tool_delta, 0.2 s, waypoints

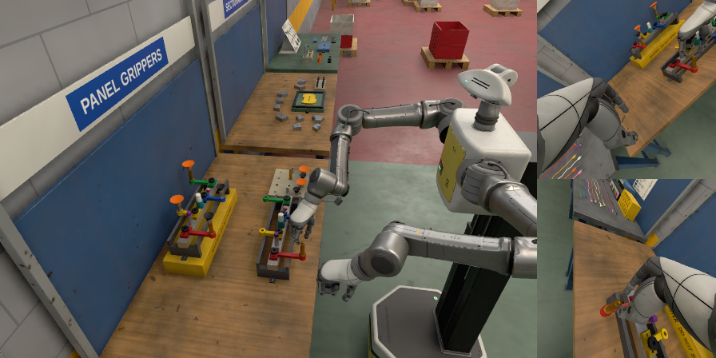R 79 947 931, -1 100 -1, -76 -1 -65, 13, tips 15 30 134, 16 72 135, 7 47 80, -11 43 71. L 136 801 585, 0 100 0, 92 0 -38, 26, tips 14 -21 134, 16 -80 136, 7 -47 80, -11 -44 71. Base. Camera 1134, -3 58 81, 100 5 0

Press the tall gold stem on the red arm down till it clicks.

R501499513500501499498t500502500i500498500m500500500r500500499 L500500500500500500501t500500500i499500500m500500500r500500500 B500500500
